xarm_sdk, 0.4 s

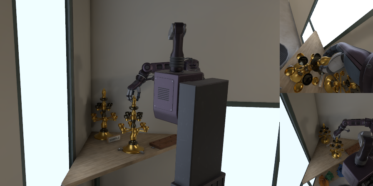R 459 -124 314, 0 -1 -100, 15 99 -1, 29, tips 13 19 104, 20 60 105, 5 60 105, -8 33 56, -18 33 50. Base. Camera -805 1033 704, 71 -68 -20, -69 -73 2
arm.set_servo_cartesian([458.6, -124.2, 313.6, -179.4, 0.0, 171.5])
arm.set_gripper_position(304)
arm.move_thumb(12.7, 18.8, 104.3)
arm.move_index(20.3, 60.3, 105.3)
arm.move_middle(5.0, 60.0, 105.3)
arm.move_ring(-8.0, 33.5, 55.6)
arm.move_little(-17.8, 33.1, 50.4)
base.move(0.0, 0.0, 0.0)

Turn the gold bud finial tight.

arm.set_servo_cartesian([458.7, -121.8, 314.1, -180.0, 0.2, 198.9])
arm.set_gripper_position(243)
arm.move_thumb(12.8, 22.2, 104.0)
arm.move_index(20.2, 55.3, 105.3)
arm.move_middle(5.1, 56.0, 104.9)
arm.move_ring(-8.0, 33.5, 55.7)
arm.move_little(-17.7, 33.2, 50.4)
base.move(0.0, 0.2, 0.0)
